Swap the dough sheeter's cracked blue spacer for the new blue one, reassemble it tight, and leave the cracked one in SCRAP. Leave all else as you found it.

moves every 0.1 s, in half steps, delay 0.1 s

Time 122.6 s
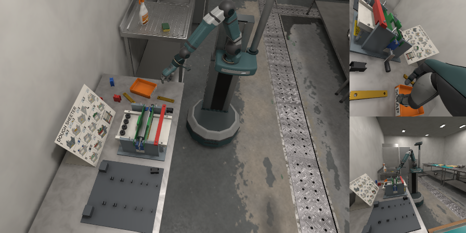C554 R490783537483599502416486448017t515525624i515569625m506544574e581676582

R488466554484534487500
R486466553483532489500
R486468553485532490500
R488468554485534490500
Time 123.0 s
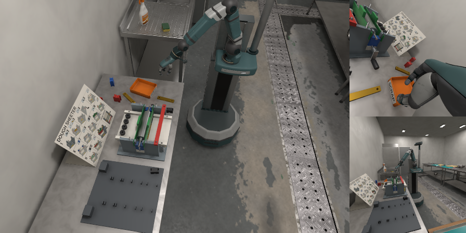C554 R488776547491599493405489471017t515525624i515569625m506544574e585674587

R488468554483534489500
R488468554485534490500
R488470553485532490500
R489472546486528493500
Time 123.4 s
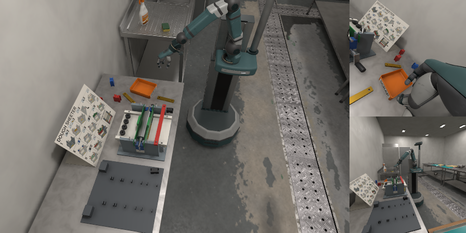C554 R486770556495599483400494493017t515525624i515569625m506544574e589673590

R492480537489522494500
R494486524495514497500
hold
hold
